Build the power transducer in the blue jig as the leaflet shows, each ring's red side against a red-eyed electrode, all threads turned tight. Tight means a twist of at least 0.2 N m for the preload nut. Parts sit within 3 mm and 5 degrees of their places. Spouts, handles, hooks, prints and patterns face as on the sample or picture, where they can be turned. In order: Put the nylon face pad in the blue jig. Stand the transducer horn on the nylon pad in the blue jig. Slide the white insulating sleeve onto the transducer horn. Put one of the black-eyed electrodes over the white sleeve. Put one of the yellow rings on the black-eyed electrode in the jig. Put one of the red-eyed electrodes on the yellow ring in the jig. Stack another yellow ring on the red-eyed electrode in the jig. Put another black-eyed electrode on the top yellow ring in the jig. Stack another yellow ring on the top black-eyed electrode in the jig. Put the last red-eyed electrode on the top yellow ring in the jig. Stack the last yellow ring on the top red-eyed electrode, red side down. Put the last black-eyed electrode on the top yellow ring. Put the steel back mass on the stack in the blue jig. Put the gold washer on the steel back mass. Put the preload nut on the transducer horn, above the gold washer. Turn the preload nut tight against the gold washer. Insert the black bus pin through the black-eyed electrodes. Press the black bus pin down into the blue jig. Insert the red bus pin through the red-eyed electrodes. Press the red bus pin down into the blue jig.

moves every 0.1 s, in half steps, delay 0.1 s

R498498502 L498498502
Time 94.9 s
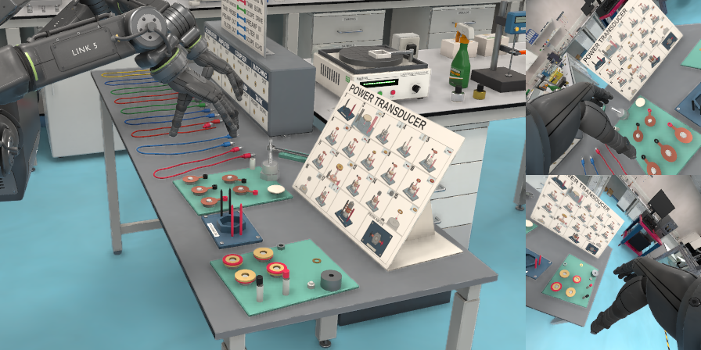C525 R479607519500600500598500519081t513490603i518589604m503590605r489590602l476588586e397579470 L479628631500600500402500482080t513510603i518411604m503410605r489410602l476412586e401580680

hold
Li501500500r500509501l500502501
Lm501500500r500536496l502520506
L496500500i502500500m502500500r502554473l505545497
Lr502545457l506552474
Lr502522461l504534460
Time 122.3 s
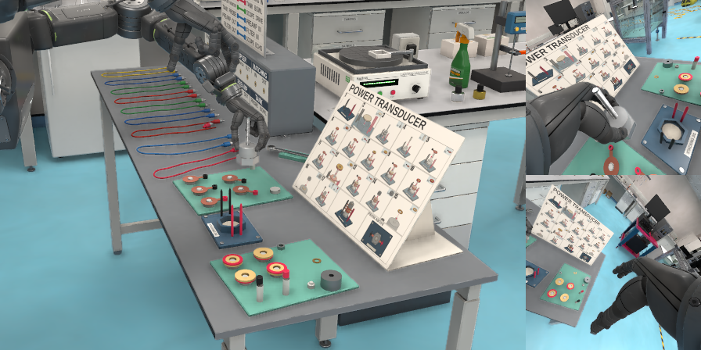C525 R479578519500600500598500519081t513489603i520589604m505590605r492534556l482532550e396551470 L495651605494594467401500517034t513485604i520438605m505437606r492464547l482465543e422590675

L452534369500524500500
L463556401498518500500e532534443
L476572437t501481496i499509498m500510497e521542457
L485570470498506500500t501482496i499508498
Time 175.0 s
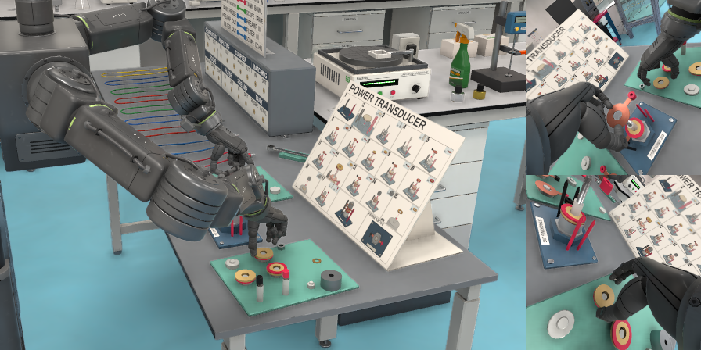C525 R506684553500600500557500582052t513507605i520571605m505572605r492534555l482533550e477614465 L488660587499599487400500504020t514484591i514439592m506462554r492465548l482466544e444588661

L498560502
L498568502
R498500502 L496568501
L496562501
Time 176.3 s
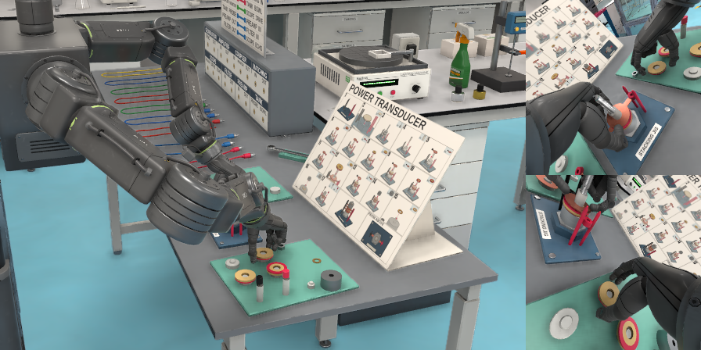C525 R506687553500600500557500582052t513507605i520571605m505572605r492534555l482533550e477615465 L488678587499599485400500504020t514484591i514439592m506462554r492465548l482466544e444602660

Rt500503500i500498500m500498500 Li500499500
Rt500508499i500496500m500497499r500500498l500500499 Lt500502500i500498500
Rt499502500i500497500m500497500r500500501l500499500 Lt500503500i500497500
Rt499504500r500500501 Lt499504500i499494500m500500502r500500501l500500501
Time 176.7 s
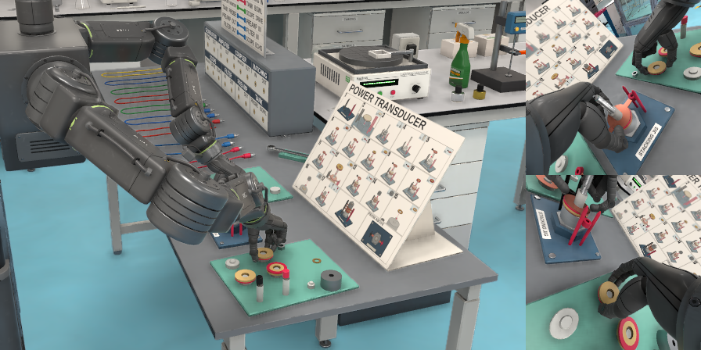C525 R506687553500600500557500582037t513515604i520564605m505564605r492534554l482533549e477615465 L488678587499599485400500504023t514486591i514437592m506462554r492465548l482466544e444602660

Rt500501500i500499500m500501500r500500501l500500501 Lt498506500i499493500m500501504r500501504l500500502
Rt501506499i500499500m500500499r500500499l500500499 Lt499504500m500500505r500501503l500501502
Rt501509498i500497499m500499499r500500497l501500498 Lm500500505
Rm500497499l501500498 Lm500500504r500500502l500500501
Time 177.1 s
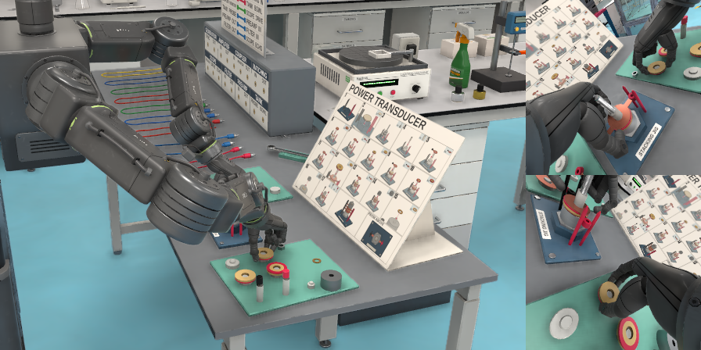C525 R506687553500600500557500582036t513515605i520563605m505564605r492534555l482533549e477615465 L488678587499599485400500504031t512491591i513431592m506463558r492466551l482467546e444602660

Rt501509499i499495499m500496500l501500498 L498492500m500501503l500500501e502490500
Rr500500498l500500498 L498480500e505480497
R498492502r500500498l500500498 L498452502r500500502l500500501e502458502
R498482502t501509498m500496499r500500498l500500498 L498420502500502500500l500500501
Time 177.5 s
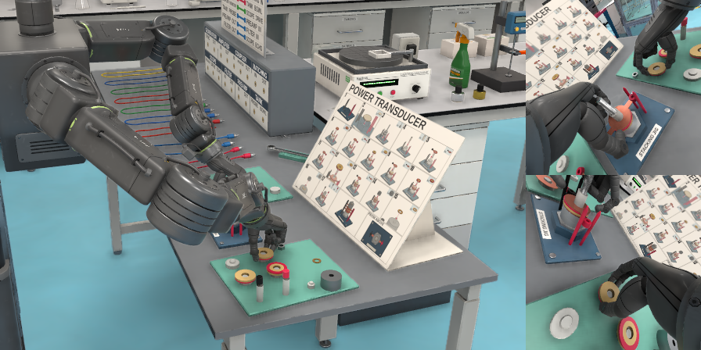C525 R506687553500600500557500582034t513516604i520562605m505563605r492534552l483533547e477616465 L488676587499599485400500504031t513491591i513430592m506464562r492466553l482467547e444601660

R497454505t500510498r500500498l500500498 L493406513500508500500r500501502l501501503
R492420511i500495499r500500498 L484418527500520498500
R479390533500502498500r500500498l500501498 L471444555501540496500
R463372562500504498500r500501498e529468526 L454470587501564494500e407438577
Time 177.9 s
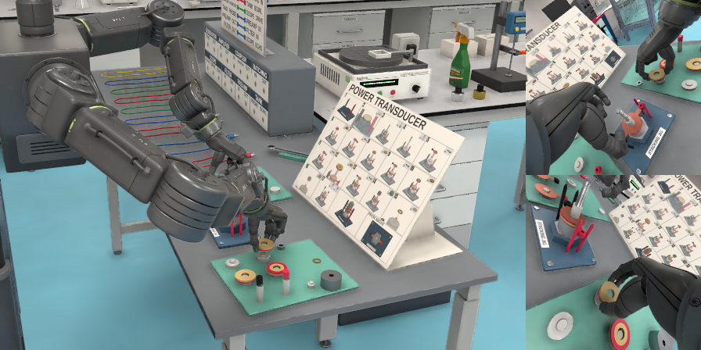C525 R506677554500600500557500582034t513517604i520562605m505563605r492534549l482533544e477612464 L487663590498599485401500513031t513491591i513430592m506464562r492467555l482468550e440589665

R447376593500506500500t501511498i499494499 L443486611502580492500e390434580
R434394613500508500500m500495499l500501499 L437494620502588492500e391420566
R432418617500508500500r499501499 L440498614500586492500e423396525
R444448595500508500500 L454498595500568490500e447414508
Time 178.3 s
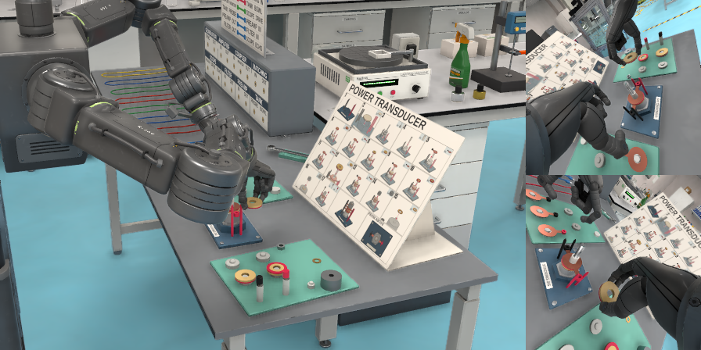C525 R498661567500600500560500580033t513517604i520562605m505563605r492535548l482534543e483610471 L479662605495599488413502549031t513491591i513430592m506464562r492467555l482468550e427582675

R460470565l500501500 L475498573500548488500e451468519
R471488543500504500500 L485500554502534490500e446530536
R477494534 L483506544503532495500e440568547
R479498533500502500500 L476508540503532496500e436582546
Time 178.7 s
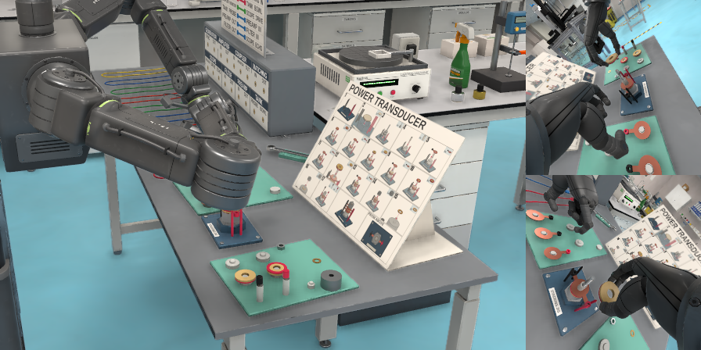C525 R492657578500600500562500578033t513517604i520562605m505563605r491535548l482535543e490611484 L474662617497599490430505571031t513491591i513430592m506464562r492467555l482468550e418574678

R479498533 L475508542503532496500e440578537
R480500531500502500500e514498540 L472516547503536496500e443574529
R482498527e515490538 L461540574505556495500e445578528
R485498524502502500500e512486533 L447568600510574492500e449578518
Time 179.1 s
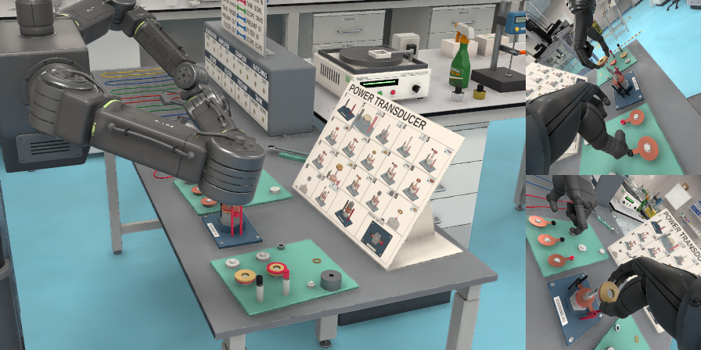C525 R489657583500600500563500578033t513517604i520562605m505563605r491535548l482535543e492612490 L471664624497600492444505583031t513491591i513430592m506464562r492467555l482468550e408586685

Re508488522 L441588613510584490500e462570509
L442590607510582490500e481554504
L455572581507562493500
L471548551505542497500
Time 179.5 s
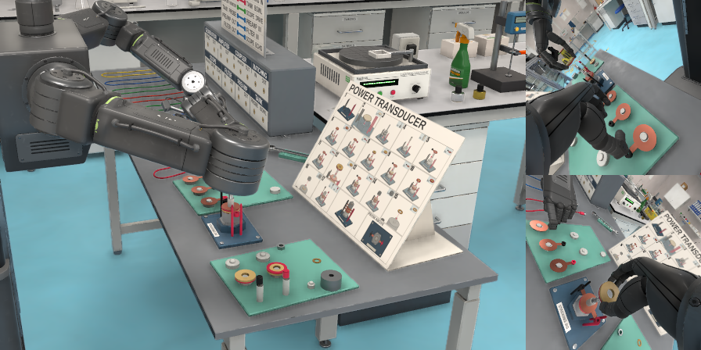C525 R488656586500600500564500577033t513517604i520562605m505563605r491535548l482535543e494610494 L462678642499600498486502599031t513491591i513430592m506464562r492467555l482468550e401598687

R498500498 L485524525504522499500
hold
hold
hold
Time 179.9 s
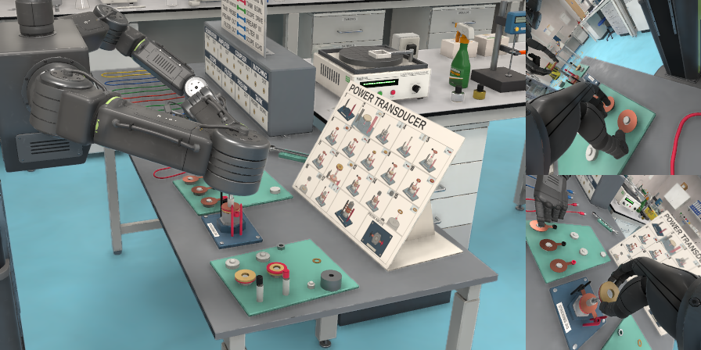C525 R488657586500600500564500577033t513517604i520562605m505563605r491535548l482535543e494610494 L460681645500600499495501600031t513491591i513430592m506464562r492467555l482468550e401600687

hold
hold
R498498498
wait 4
Rt502511498m500494498r500501499 L499500496
R499498496
hold
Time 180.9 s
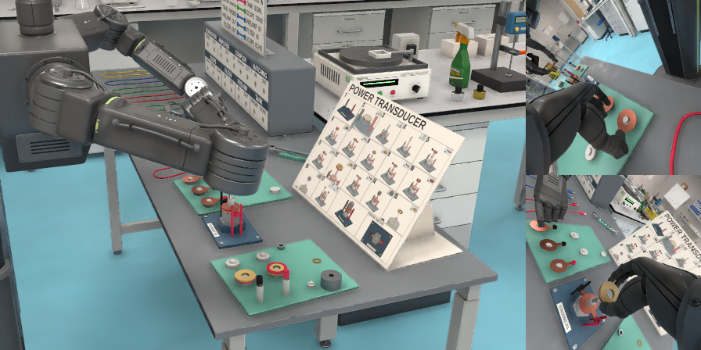C525 R488657586500600500564500577033t513517604i520562605m505563605r491535547l482535543e494610494 L460681645500600500495500600031t513491591i513430592m506464562r492467555l482468550e401600687

hold
hold
R498500498498500498500
R498502500496500497500 L500502498
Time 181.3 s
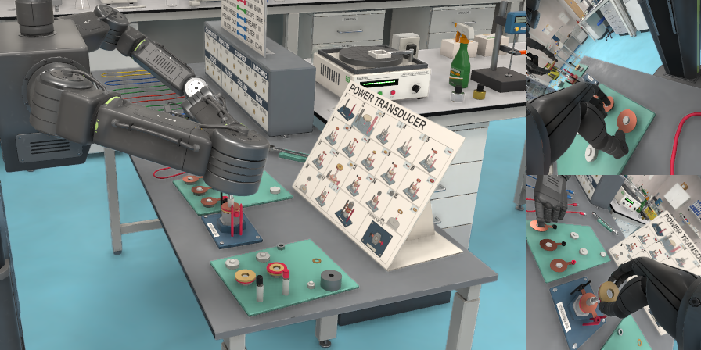C525 R488656586500600500564500577033t514516604i520562605m505562605r491536547l482535543e494610494 L460681645500600500495500600031t513491591i513430592m506464562r492467555l482468550e401600687

R496508499495500497500e505490513 L501506496
R496522499495500497500e507484514 L501518496
R496538499 L500528498
R498556498t499512498 L500538498
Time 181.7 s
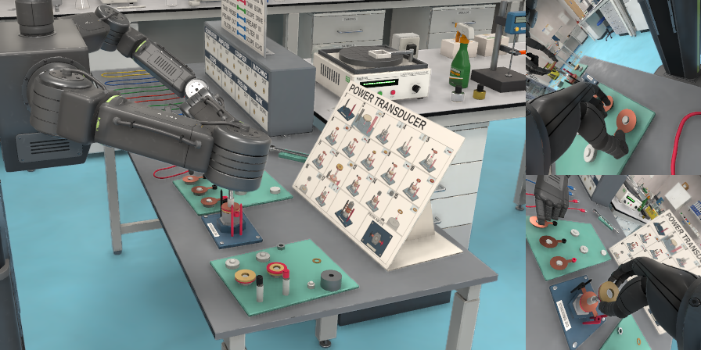C525 R488658586501600498564501577033t514516604i520562605m505562605r491536547l482535543e494609495 L460683645500600500496500600031t513491591i513430592m506464562r492467555l482468550e402600687

R498570498 L498540498
R499574496 L498532498
R498570498 L498522498
R496554497
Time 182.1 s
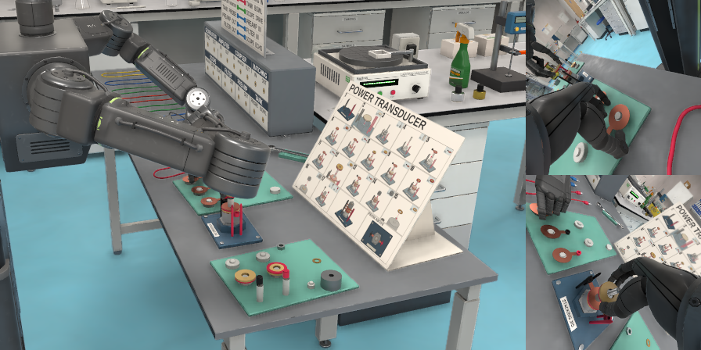C525 R488669586501600497564501577033t513516604i520562605m505563605r491536547l482535543e493613496 L460689645499600500495500600031t513491591i513430592m506464562r492467555l482468550e404603686

R496536497
R498520498
hold
hold
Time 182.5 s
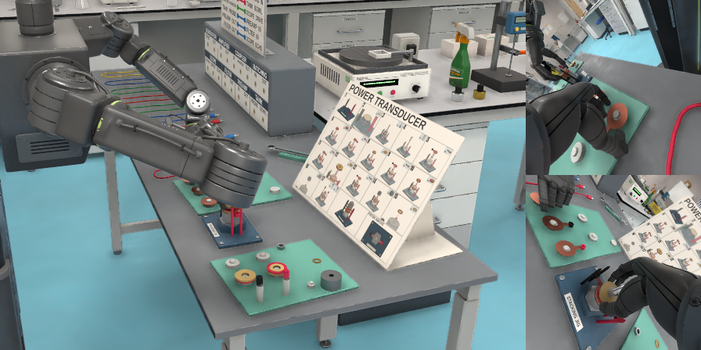C525 R488675586502600497564501577033t513516604i520562605m505563605r491536547l482535543e492617496 L460690645500600500495500600031t513491591i513430592m506464562r492467555l482468550e404604686

hold
hold
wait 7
Rt501508499i499497500m500497499 Lt500496500i500504500
Rt500502500i500499500m500499500 Lt501495500
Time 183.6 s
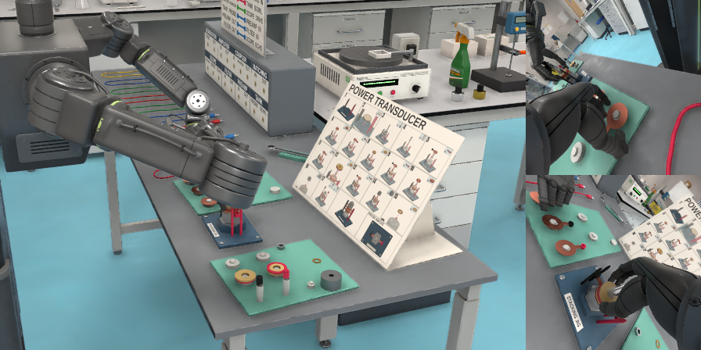C525 R488675586502600497564501577033t513516604i520562605m505563605r491536547l482535543e492618496 L460690645500600500495500600031t513491591i513430592m506464562r492467555l482468550e404604686

Rt500499500i500501500m500501500
Rt500499500i500501500m500501500 Lt501496500i501505500
Rt500498500i500502500m500502500 Lt500496500i500505500
Rt500498500i500503500m500503500 Li501505500
